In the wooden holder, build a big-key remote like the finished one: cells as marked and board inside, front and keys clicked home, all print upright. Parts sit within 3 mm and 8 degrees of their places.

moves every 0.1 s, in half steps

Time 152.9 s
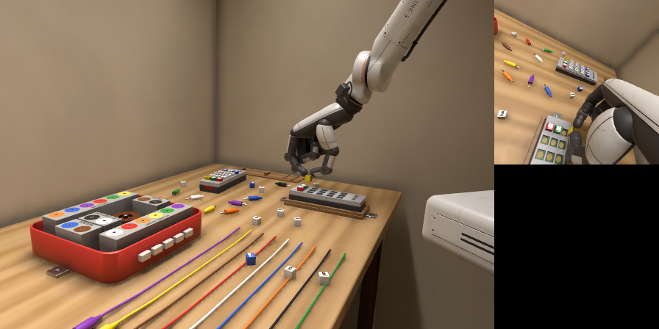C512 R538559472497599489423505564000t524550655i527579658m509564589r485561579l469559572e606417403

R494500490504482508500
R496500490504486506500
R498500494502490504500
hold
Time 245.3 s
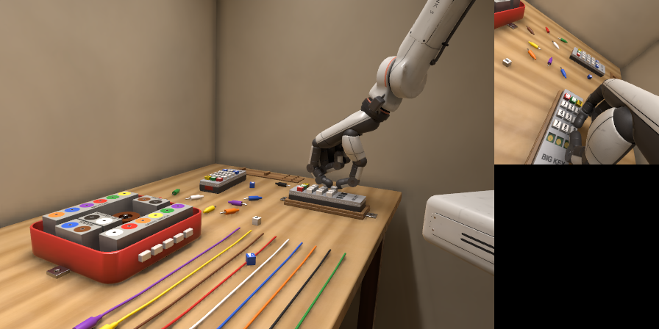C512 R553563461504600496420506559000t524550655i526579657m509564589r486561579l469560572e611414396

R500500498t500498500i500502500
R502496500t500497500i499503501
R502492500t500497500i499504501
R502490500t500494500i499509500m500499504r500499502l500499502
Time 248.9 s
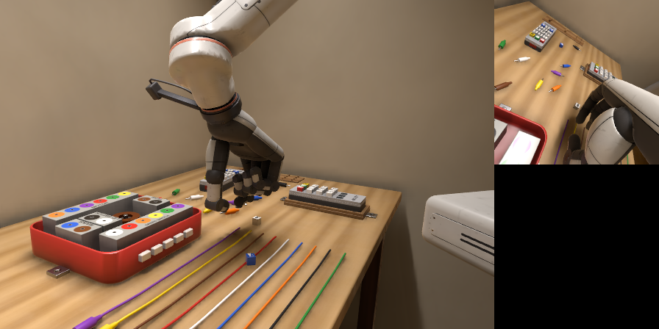C512 R494561406493600496566507575011t524543655i525590656m509561605r486557594l470556584e564433377

R536518394500580490500
R536530408498572490500
R530538428498560492500
R520536454496540494500
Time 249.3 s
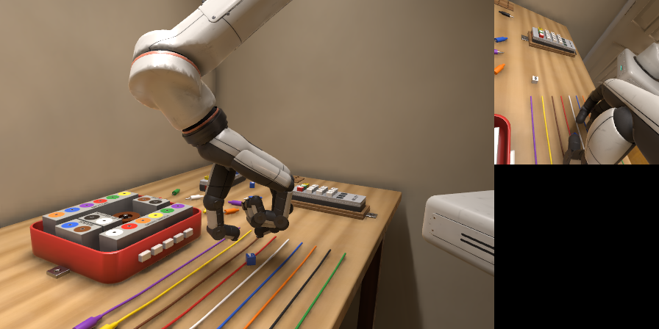C512 R501566386499600502595501531011t524543655i525590656m509561605r486557594l470556584e556441372

R512524480494518498500
R506512494494506500500
hold
hold
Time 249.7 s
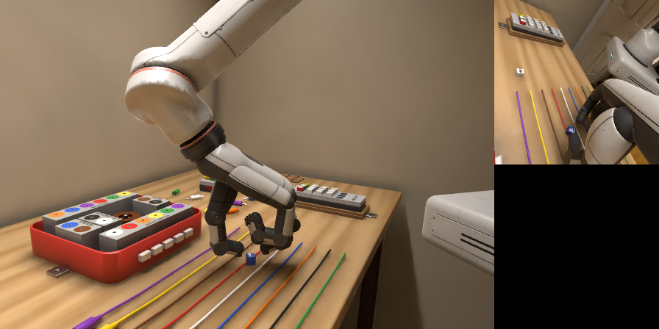C512 R503570383500600501597500522011t524543655i525590656m509561605r486557594l470556584e554443372

hold
hold
R502506504t500503500i500497500
R504510504500502500500t500505500i500495500
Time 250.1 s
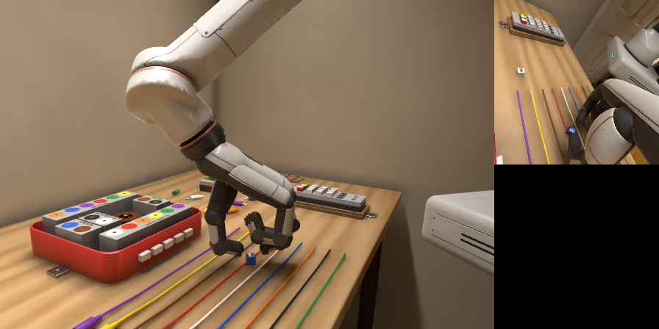C512 R503570384500600500597500522010t524543655i525590656m509561605r486557594l470556584e554443373

R504510504
Rt500504500i500495500
R502500500i500495500
Rt500502500i500495500
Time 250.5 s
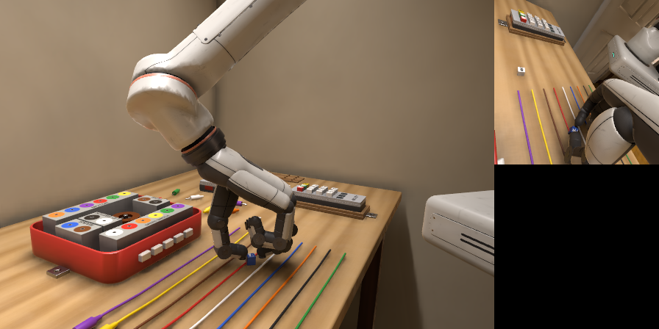C512 R503572384500600500598500522003t524548655i525585657m509561605r486557594l470556584e554444373

Rt500503500i501495500
Rt500504500i501495500
Rt500504500i501495500
R502498500t500501498i500498498
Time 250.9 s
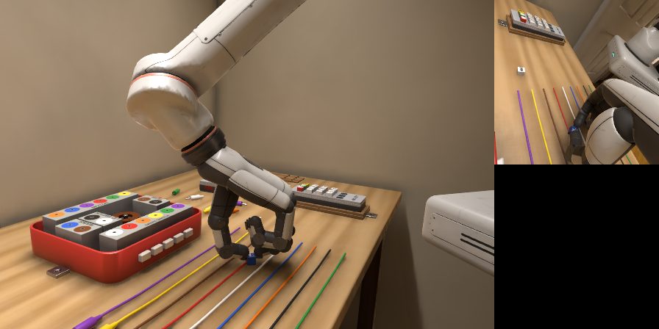C512 R503572384500600500598500522000t524551656i526580658m509561605r486557594l470556584e554444373

R502486502t501503497i501496497m500500497r500500498l500500498
R506470506500498500500t501505497i501494497m500500496r500500496l500500497
R520452522500492500500t501506498m500500496r500500496l500500496
R538446546500484500500t501507498m500500496r500500496l501501496
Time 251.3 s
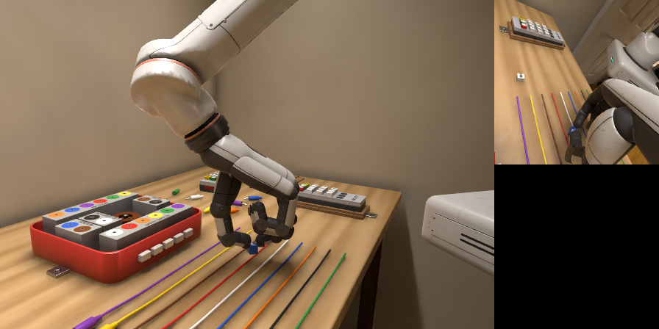C512 R505566386500600500597500524000t524550655i526579657m509561602r486557590l469556581e557440374

R558458572500476502500
R576474594502468502500t501508496i501493496m500500496r500501497l501501497
R584488602502466500500
R584494602504466500500t501509496i501492496m500501496r500501497l500501498
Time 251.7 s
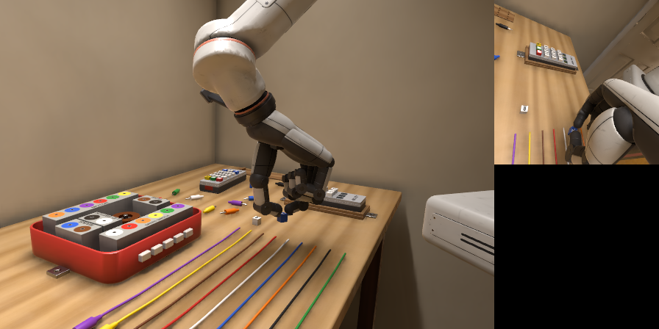C512 R519560404498600499589502545000t524550655i526579657m509562597r486558587l470557578e572427379

R586498604504464500500t501510495i501491495r500501497l500501498
R586498604504464500500t502511495m500501497
R586498604504466500500i502490495m500501497r499501497l500500498
R584498604504466500500
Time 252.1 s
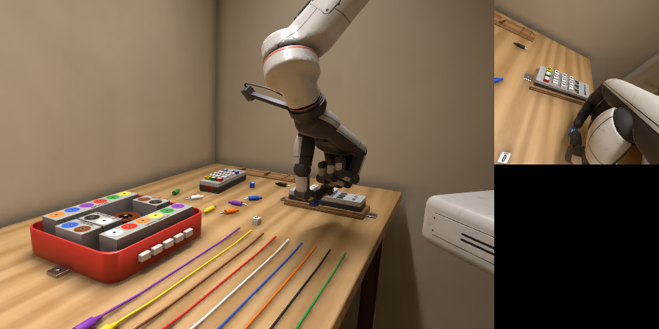C512 R537559427496600498574504567000t524550655i526579658m510563593r486558584l469558576e587418384

R582498600504468500500t502513494i502489494m500500498r500502498l500500498
R578500592504470500500
R560500570506476500500i502488493m500500498r500502498l500501498
R538498544506486500500
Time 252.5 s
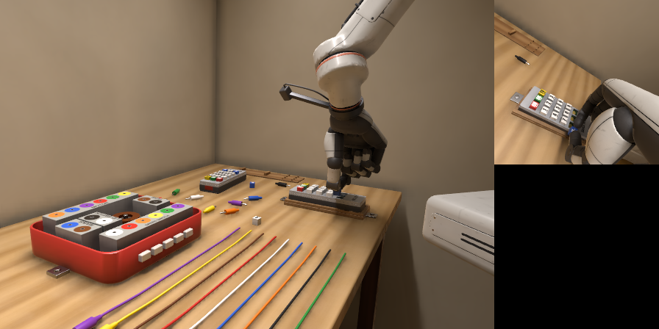C512 R553560446495600497557505582000t524550656i526579658m510563591r486560581l469558574e599414387

R518498520504494500500
hold
Rm500501499r500501499
hold
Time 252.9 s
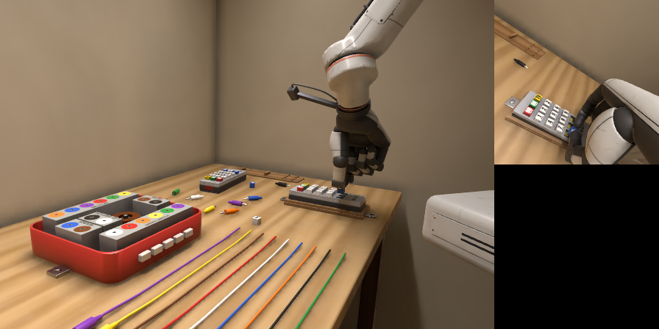C512 R555560449495600498554504584000t524550656i526579658m510564590r486561580l469559573e601414387

hold
hold
R502498502
hold
hold
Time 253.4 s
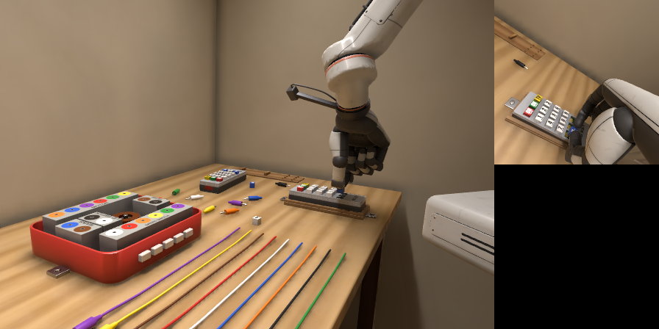C512 R555559449496600499555503584000t524550656i526579658m510564589r486561580l469559573e601414387

hold
R502504500506498502500
R502508498510496506500
R502510496508496506500
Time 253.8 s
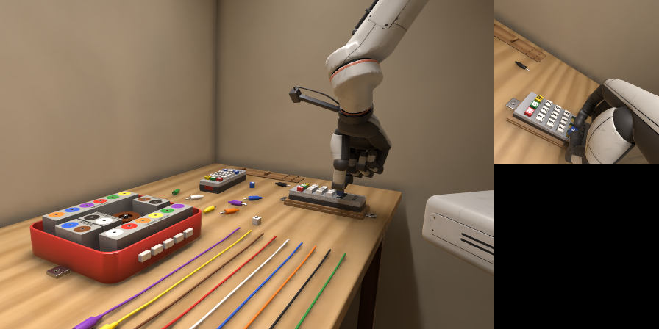C512 R555561449493600503553501585000t524550656i526579658m510564589r486561580l469559573e600414387

R502508498506496504500
R502508500
R502506500
R502506500
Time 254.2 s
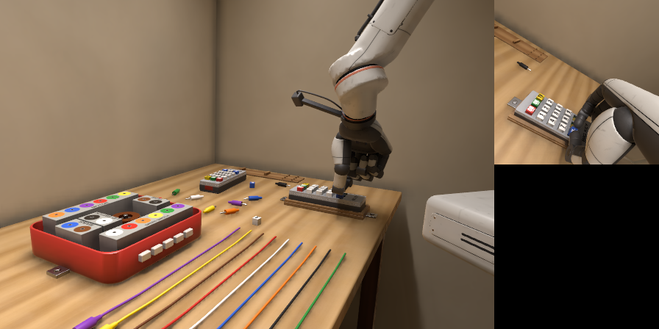C512 R555563449492600505552500586000t524550656i526579658m510564589r486561580l469559573e600414387

R502506500
hold
hold
Rt501507497i501494497
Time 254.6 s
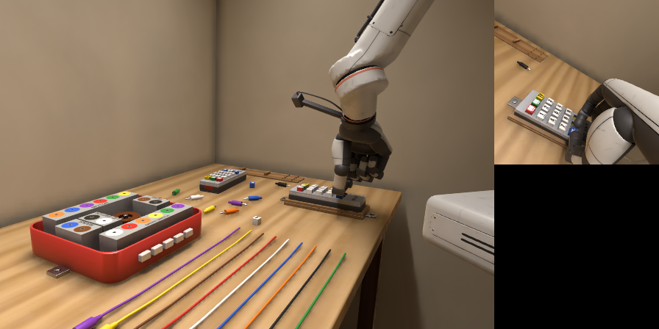C512 R555563449492600505552500586000t524550656i526579657m510564589r486561580l469559573e599414387

R502504500t500501500i500499500
R502502500t500499500i500501500
R502498500t500498500i500502500
R502490500t500497500i500503500
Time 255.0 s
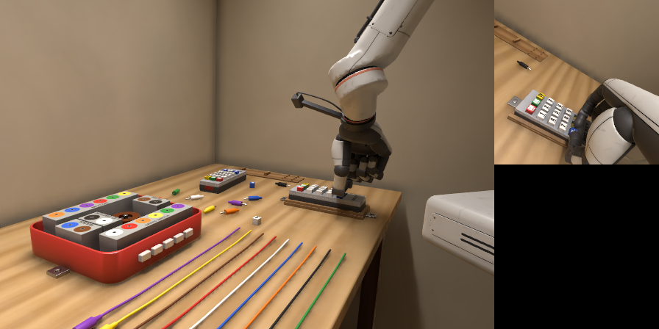C512 R555563449492600505552500586002t524549656i526580657m510564589r486561580l469559573e599415388

R502488500t500494500i499508500m500499505r500499502l500499502
R502490500t501493499i499510499m500498510r500497508l500500505
R498490498t501496499m499497511r500498505l501498505
R480494490t500499499i499503499m499499509r500498509l502497508
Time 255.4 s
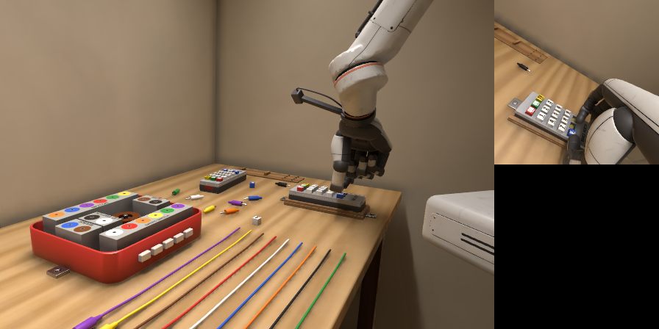C512 R554561449492600505552500585012t525543655i525590656m509561600r486559586l469558577e601414387

R458498480498502498500m499500506r500498507
R428498466498504496500l501499505
R402498454496504496500m500500503r500500503
R390500448496504494500r500500502l500500502
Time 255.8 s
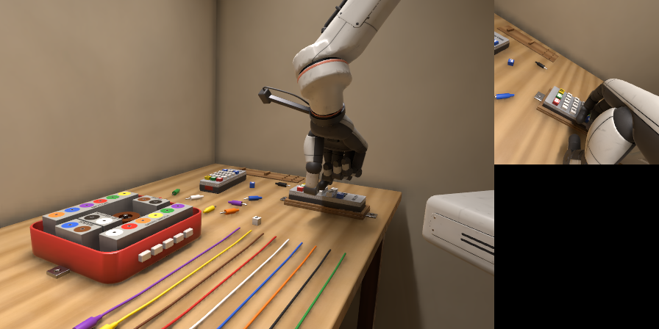C512 R537561441495600504554499584011t524543655i525591656m509561605r486557593l470556583e591417386

R386502448494504494500
R388508448494504496500
R394516450494504498500
R414528460494502498500
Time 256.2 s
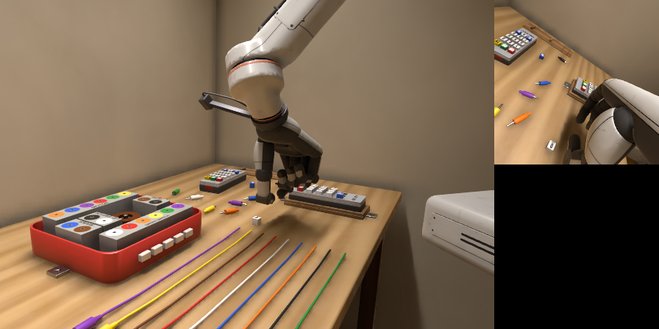C512 R513563429500600502557499582011t524543655i525590656m509561605r486557594l470555584e574426385

R440534472
R470532486498500502500
R492522496
R502512502498500502500
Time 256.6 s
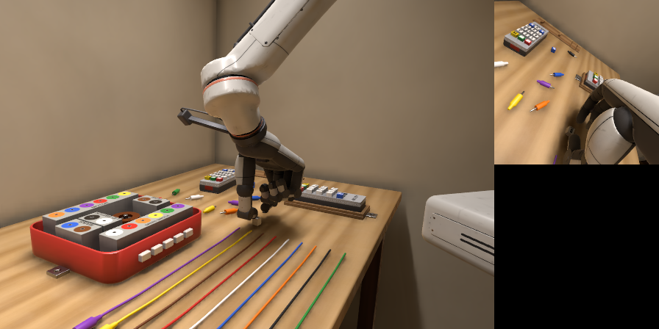C512 R507570427501600501558499582011t524543655i525591656m509561605r486557594l470555585e565433384

hold
hold
hold
hold
R500502500t500503500i500497500
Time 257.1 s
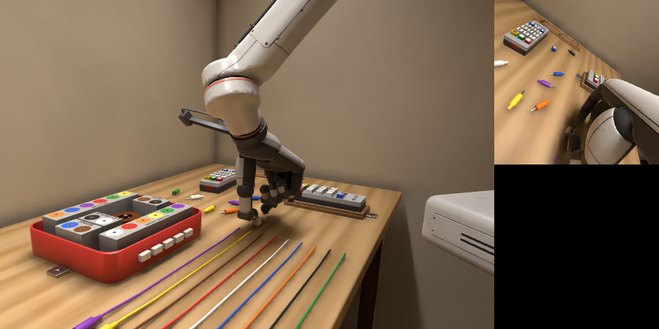C512 R507570427500600500558500582011t524543655i525591656m509561605r486557594l470555585e565433384

R498506502500498500500t500505500i500495500
R498506502
R500504502t500503500i501495500
Rt500502500i501495500
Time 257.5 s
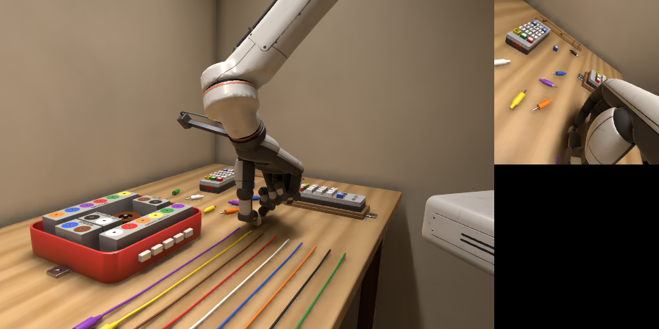C512 R507571427500600500557500582004t524548655i525586657m509561605r486557594l470555585e564434385

Rt500502500i501495500
Rt500503500i500495500
Rt500503500i500495500
Rt500504500i500495500
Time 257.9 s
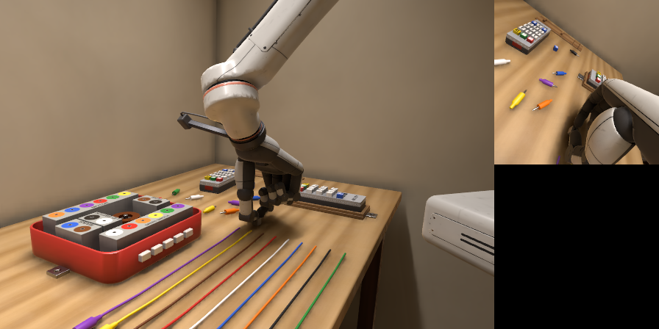C512 R507571427500600500557500582000t524551655i526580657m509561605r486557594l470555585e564434385

R502496498t500499500i500498500
R502484498t501503498i501496497m500501499r500500498l501500499
R506470502500504502500t501507496i502492495m500500496r500500496l501500496
R520454510500516502500t501511494i502489493m500500495r500500496
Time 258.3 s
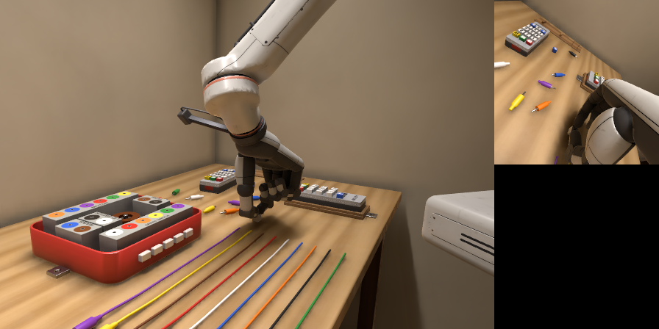C512 R507568427500600500558500582000t524550655i526579657m509562604r486557592l470555583e566432384

R538446518500532500500m500500495r500500496l501501496
R560456530500554502500t502512494i502489494m500500495r500500496l501501496
R582468540500572502500m500500496r500500496
R592484544500580502500m500500496r500501496l500501497
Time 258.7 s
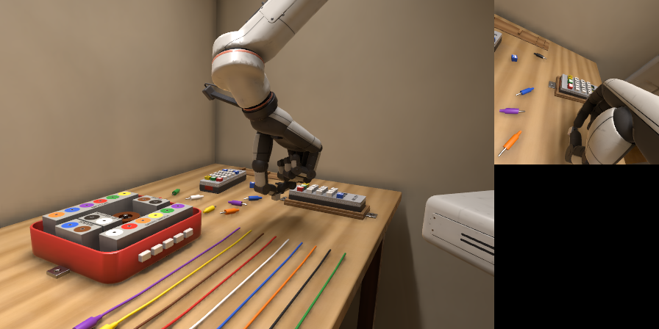C512 R519559433498600501584501555000t524550655i526579657m509562597r486557587l470557578e572428389

R594494544502582500500m500500496r499501496l500501497
R594500546502582500500m500500496r499501496l500501497
R594502546500584500500m500500496r499501496l500501497
R592500544500582500500
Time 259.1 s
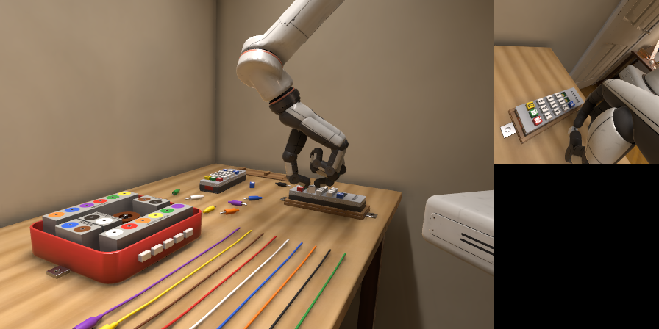C512 R539558443497600504600503495000t524550655i527579657m509562592r486558582l470558574e577427400

R588500542502578500500m500501497r500502498l500501498
R572500534502564498500
R554500526500546498500m500502498r500502499l500501499
R530498514500524498500
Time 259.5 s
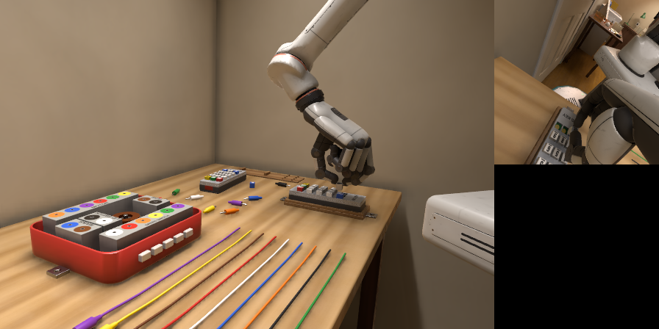C512 R554558451499600505586503449000t524550655i527579657m509563589r486560580l469559572e584427409

R512498504500508498500r499502499
hold
R502500498502500500500
hold
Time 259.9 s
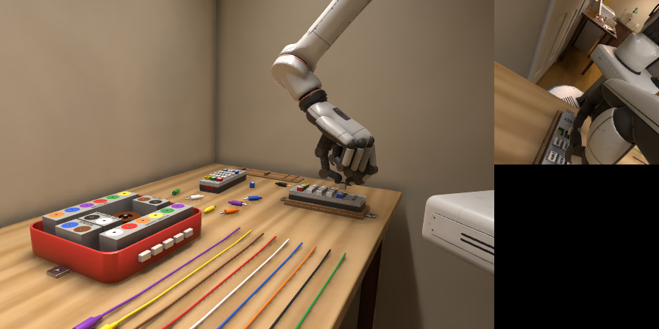C512 R555558452500600505584503446000t524550655i527579657m509564589r485561580l469560572e584427409

R502502498
R502504500
R502504500
hold
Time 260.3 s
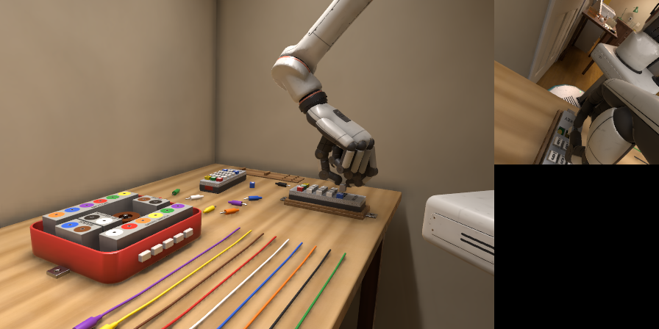C512 R556559452500600506584503446000t524550655i527579657m509564589r485561580l469560572e584428410

hold
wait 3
R504498498
hold
R502498498
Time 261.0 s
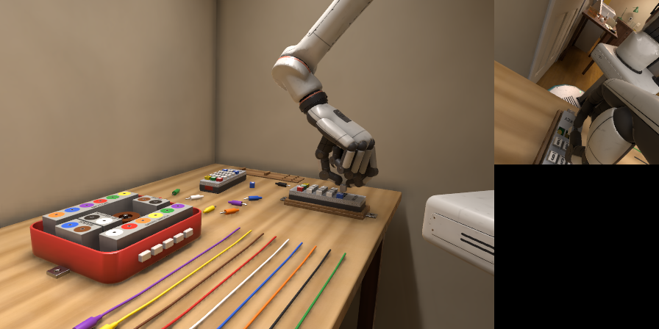C512 R556559452500600506584503446000t524550655i527579657m509564589r485561580l469560572e584427409

hold
hold
R502504500496502504500
R502508502492502506500
R502508504492502506500
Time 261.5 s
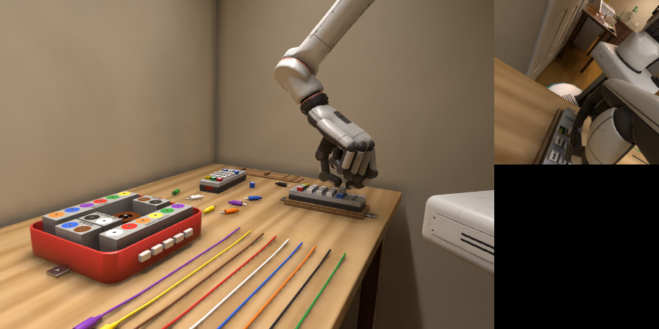C512 R555561452498600502583503445000t524550655i527579657m509564589r485561580l469560572e584428411

R502508500494502504500
R504508498
R504506500500500502500
R502504500
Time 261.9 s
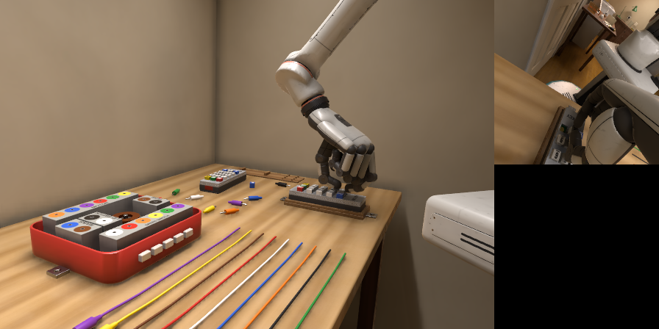C512 R555563452496600501583504444000t524550655i527579657m509564589r485561580l469560572e584429412

R502502498
R502502498
hold
hold
hold
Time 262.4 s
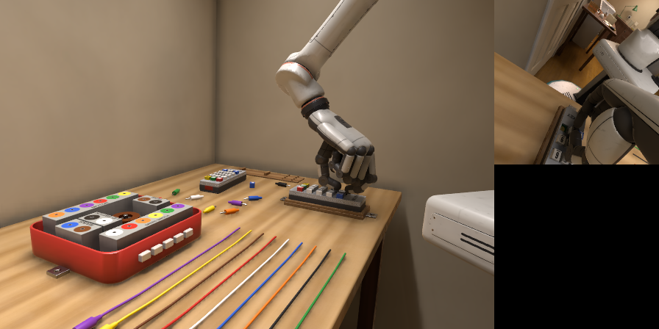C512 R555563452496600501583504444000t524550655i527579657m509564589r485561580l469560572e584429412

Rt501507497i500495497
Rt500499500i500499500
Ri500501500
R502496498t500498500i500502500
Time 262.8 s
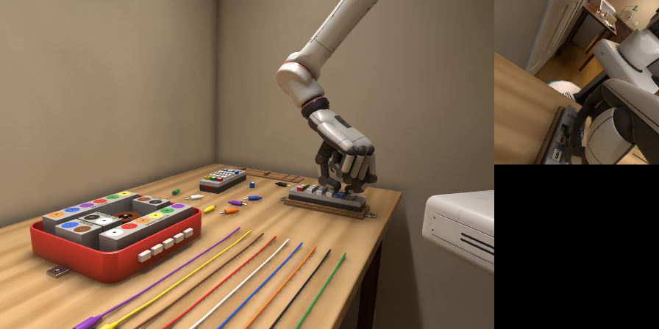C512 R555563452496600501583504444001t524550655i526580657m509564589r485561580l469560572e584429412

R502492498t500497500i500503500
R502488500t500493500i499509500m500498507r500500504l500499502
R502488500i499509500m500497510r501496508l501497507
R500490502500496500500t500497500m500499512r500498505l501498505
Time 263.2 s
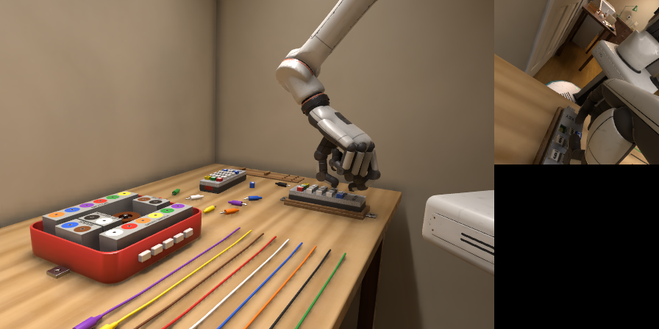C512 R555561452496600501583504444010t524543655i525589657m509561597r486559585l469557577e584428412

R488494512500482500500m500500509r500498508l501498507
R472496526500464498500m500501506r500499507l501499506
R452498544500442498500
R438500556502426498500m500500502
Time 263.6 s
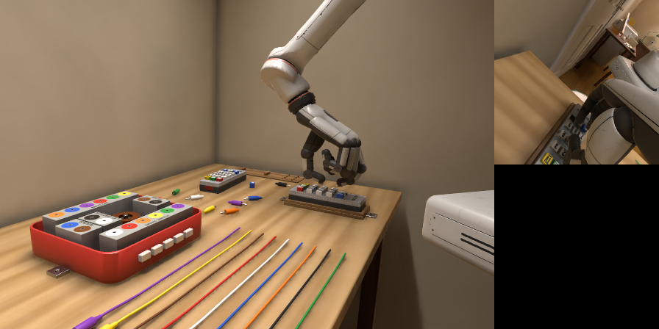C512 R547561459497600498597503475011t524543655i525590657m509562604r486557593l470556583e580431412

R432500562502416498500r500500501l500500502
R430498562504414500500
R430496562504414500500
R430496564504414500500
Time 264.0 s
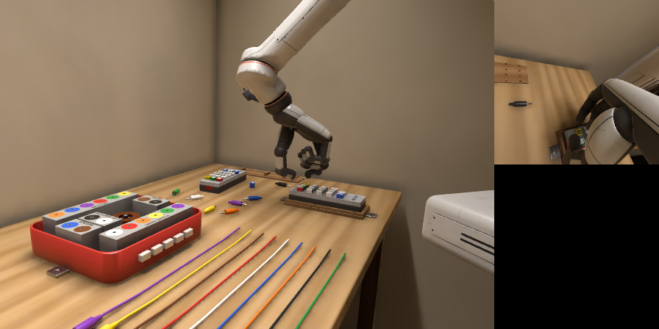C512 R534561471499600497595502531011t524543655i525590657m509562605r486557593l469556585e573435410

R430498562504414502500
R430498562506414502500
R430502562506414502500
R432510562504416504500
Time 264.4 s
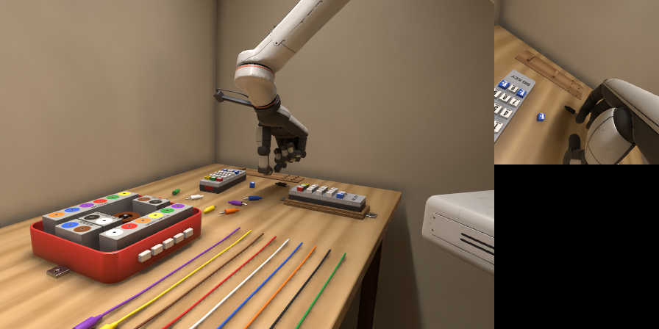C512 R516562487502600498550501587011t524543655i525590657m509562605r486557593l469556585e572435409

R440524556504424504500
R450532548504436504500
R466532528504458506500
R484522514504478506500
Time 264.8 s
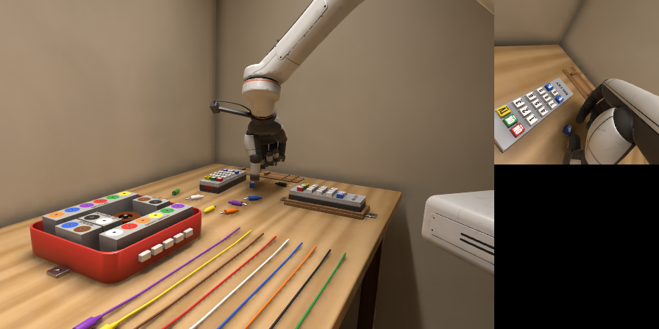C512 R506569496502600499511501599011t524543655i525590657m509562605r486557593l469556585e571439414

R496512504
hold
hold
hold
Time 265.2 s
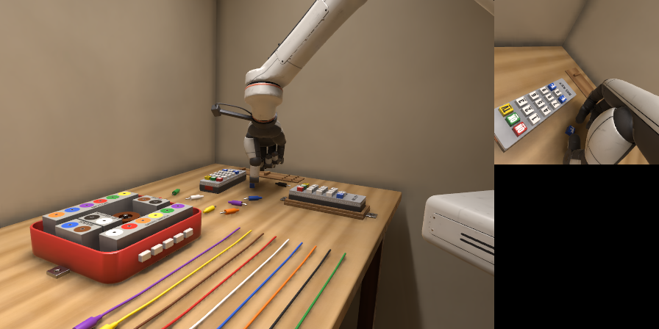C512 R506570496500600500509500600011t524543655i525590657m509562605r486557593l469556585e571439414

R500504502500498500500t500505500i500494500
R498508504
R498508504i500494500
Rt500503500i501494500
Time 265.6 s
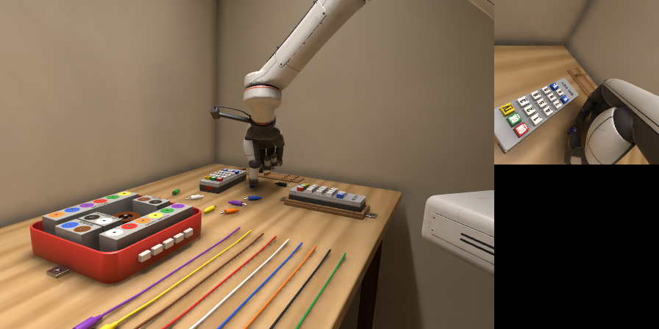C512 R505572497501600500508500600003t524548655i525584657m509562605r486557593l469556585e571440415

R502500500i501494500
Rt500503500i501494500
Rt500503500i500494500
Rt500504500i500494500
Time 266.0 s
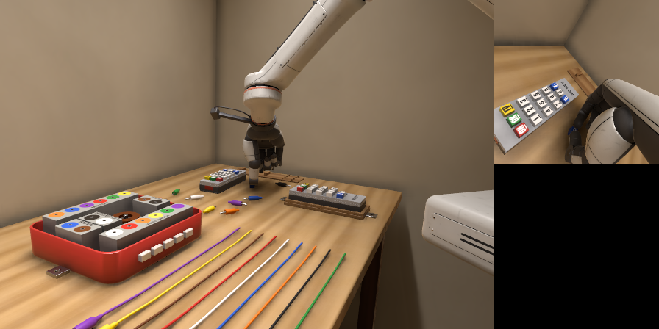C512 R505572497500600500508500600000t524550656i526579658m509562605r486557593l469556585e570440415

Rt501503498i501496497m500500499r500500499l501500499
R504496498t502508495i502492494m500500496r500500496l501500496
R508484494500504502500t502512493i503489492m500500495
R514468490500512502500i502490494m500500495r500500496l501501496
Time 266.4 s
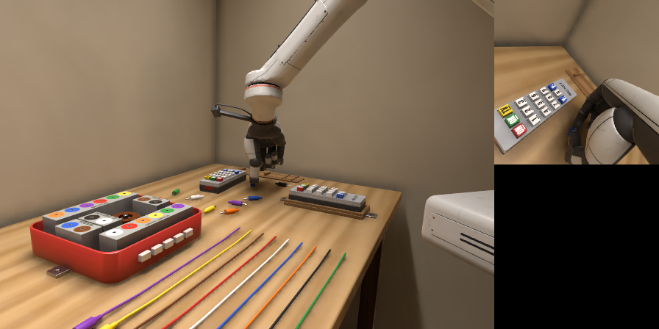C512 R506569497500600500511500599000t524549655i527578657m509562601r486557590l470556581e571439415

R532450474500534500500t501514494i501489494m500500495r500500496l501501496
R550444460498556500500t501513494m500500496r500500496
R564452448498570502500i502488494m500500496r500501496l500501497
R574468442498582500500m500500496r500501496l500501497
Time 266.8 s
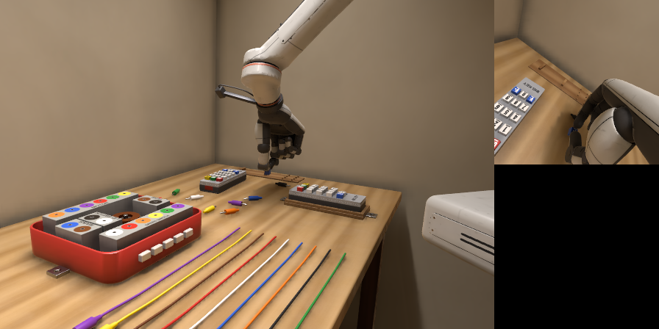C512 R517559488497600501552501585000t524549656i526578657m509562595r486558585l470557577e574434409

R578486438498586500500
R578496438496586500500m500500496r499501496l500501497
R578500438496586498500
R578500438496586498500m500501497r499501497l500501497
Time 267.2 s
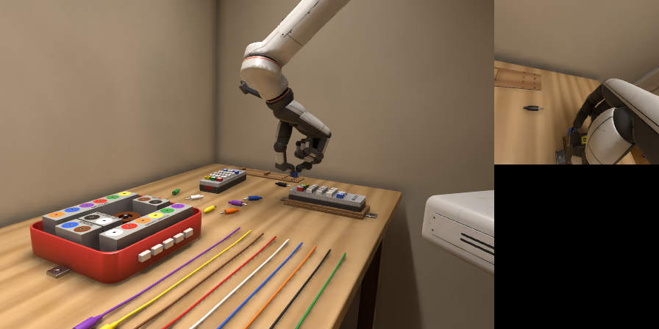C512 R534558475497600502593502536000t524549656i527578658m509562591r486558581l469559574e575432408

R580500438498588500500m500502498r500502498l500501498
R580500438498586500500
R578500440496586500500
R574500442496582500500
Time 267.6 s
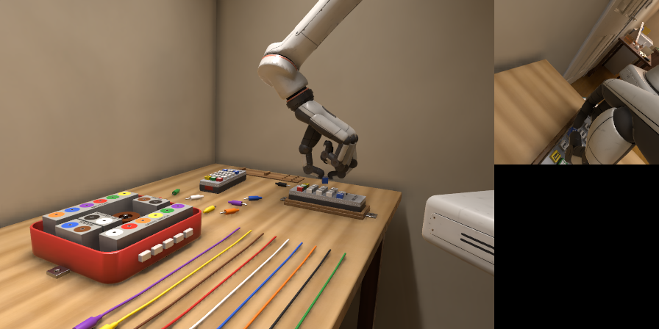C512 R550558462497600505596504473000t524549656i527578658m509564589r486560579l469560572e580430410

R560500452498566500500
R544498466498548500500
R524500482496526498500
R510502494
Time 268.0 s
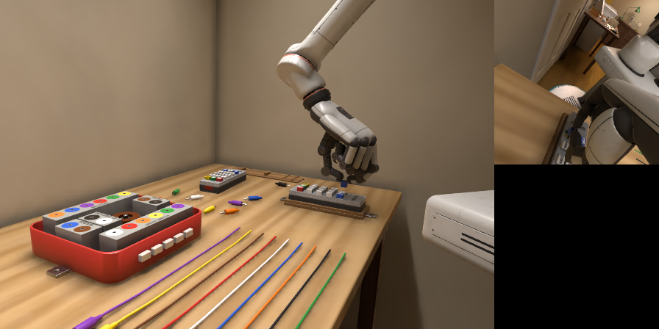C512 R558558456499600505584504446000t524549656i527578658m509564589r486560579l469560572e585427411

R504506498
hold
R502502498
hold
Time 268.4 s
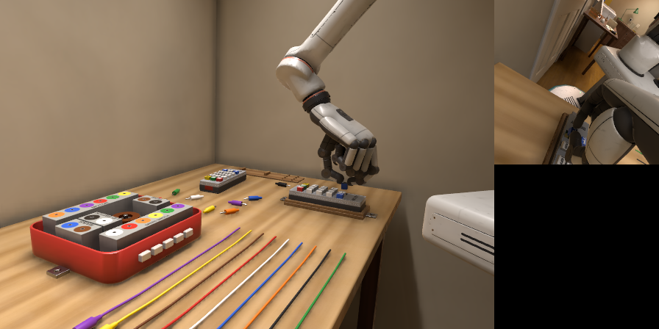C512 R558559455499600504584503446000t524549656i527578658m509564589r486560579l469560572e585428412

Rt503514493r499501500
hold
R502498500500502502500
R504502500498506504500
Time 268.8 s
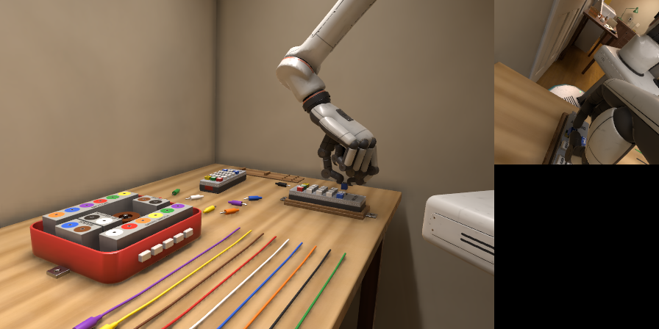C512 R558559456499600504583503445000t524549656i527578658m509564589r485561580l469560572e585428412

R504508500496508506500
R504510500496508504500
R504508500498506502500
R502506500
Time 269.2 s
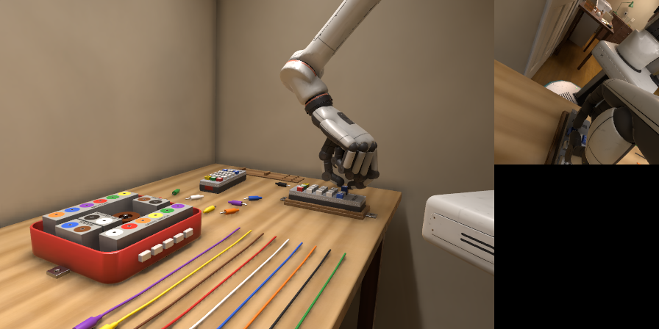C512 R558562456497600502580504440000t524549656i527578658m509564589r485561580l469560572e585429414

R502506500500500502500
R502506500
R502504498
hold
